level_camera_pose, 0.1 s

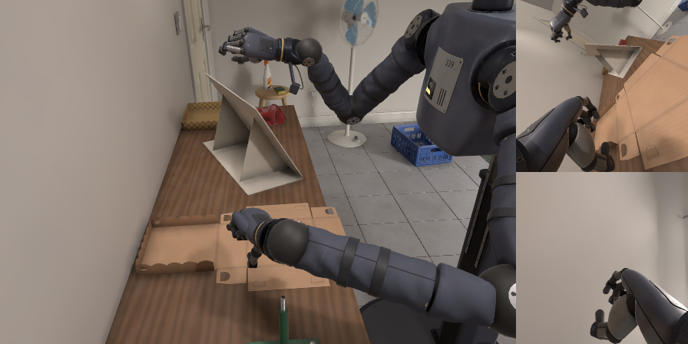R -98 247 1065, -85 24 48, -53 -53 -67, 18, tips 16 24 106, 17 70 108, 6 43 74, -10 40 66, -21 39 60. L -50 538 631, -41 87 28, 15 37 -92, 29, tips 16 -17 107, 16 -78 108, 6 -43 75, -10 -40 66, -21 -39 60. Base. Camera 636, -2 50 87, 100 5 0
R475562516415524548447447433018t500500500i500500500m500500500r500500500l500500500 L488635408459587528515537408029t500500500i500500500m500500500r500500500l500500500 B500500500

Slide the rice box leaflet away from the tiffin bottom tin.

R474570518426550545433454441018r500500499 L487634408459587528515537409029r500500501l501500500
